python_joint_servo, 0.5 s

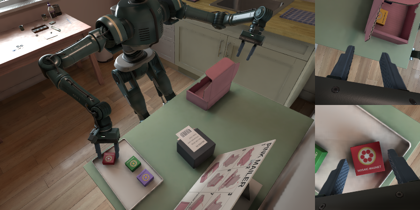R joints 51 89 -70 100 63 -60 66, 410 -566 35, 27 -29 -92, -71 -70 1, 66. L joints 68 38 -40 72 86 -106 -56, 551 239 189, -2 -46 -89, -100 -8 6, 44. Torso joints 358. Base. Camera 915 -695 783, -53 46 -71, 70 71 -7
right.servo_j([0.889, 1.559, -1.225, 1.738, 1.105, -1.050, 1.151])
right.gripper.move(0.066)
left.servo_j([1.180, 0.657, -0.695, 1.257, 1.509, -1.843, -0.972])
left.gripper.move(0.044)
torso.move(0.358)
base.move(0.000, 0.000, 0.000)

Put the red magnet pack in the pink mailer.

right.servo_j([0.876, 1.532, -1.233, 1.702, 1.090, -1.031, 1.150])
